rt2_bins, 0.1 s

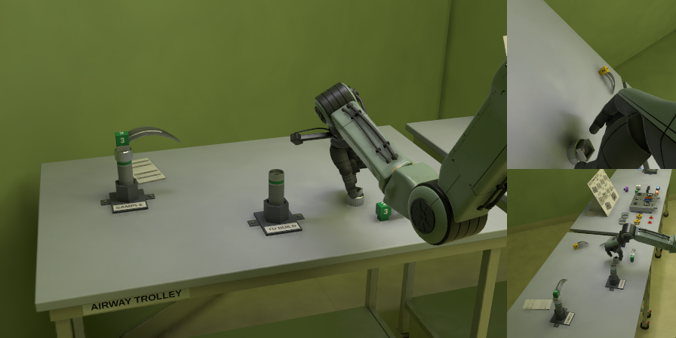R 688 -61 47, -13 -22 -97, 86 -51 0, 32, tips 20 21 148, 20 91 150, 8 52 89, -14 48 79. Base. Camera -489 646 697, 85 -34 -41, -37 -93 -1

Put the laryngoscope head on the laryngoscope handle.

0 127 127 123 128 128 128 185 128 128 128 128 128 128 128 128 128 128 128 128 128 128 128
